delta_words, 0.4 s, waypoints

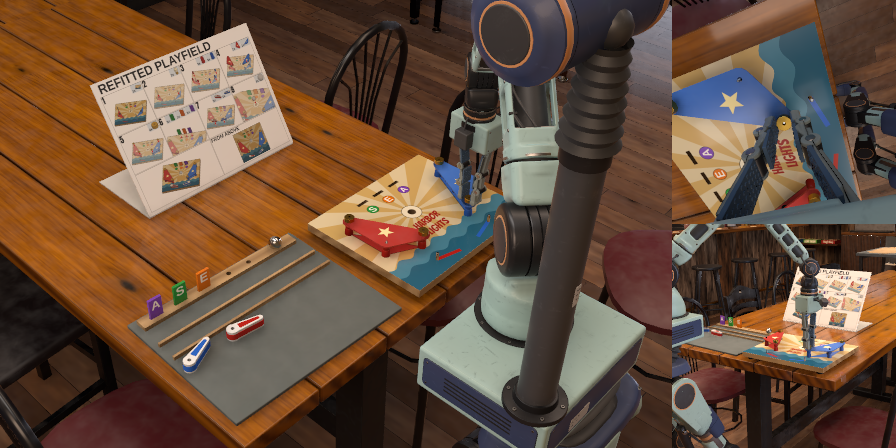R 278 1066 1488, 0 100 0, 67 0 -75, 20. Base. Camera 1154, 0 61 79, 100 0 0

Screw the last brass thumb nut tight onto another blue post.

R left 1 cw 54 close 6 B500500500
